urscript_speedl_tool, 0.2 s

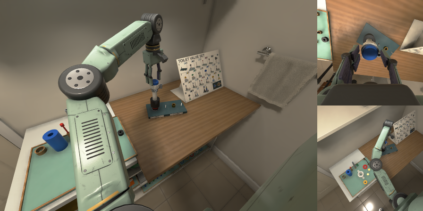R -24 306 584, 2 100 3, 72 -3 69, 55. Base. Camera 1342, 0 64 76, 100 0 0

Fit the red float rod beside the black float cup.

speedl(in_tool([-0.002, -0.002, -0.021, 0.00, 0.00, 0.00]), a=5)
rq_move(139)
set_base([0.000, 0.000, 0.00])
